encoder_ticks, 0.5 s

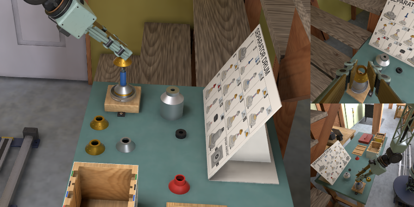R joints -43 40 133 20 -38 -4, 652 475 202, 64 30 -71, 43 -90 0, 30. Torso joints 145. Camera 783 -827 971, -1 80 -60, 100 4 3
1563,2500,3563,2277,1617,2004,30,145

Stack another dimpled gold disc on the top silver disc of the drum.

1563,2556,3558,2257,1570,2030,1,145
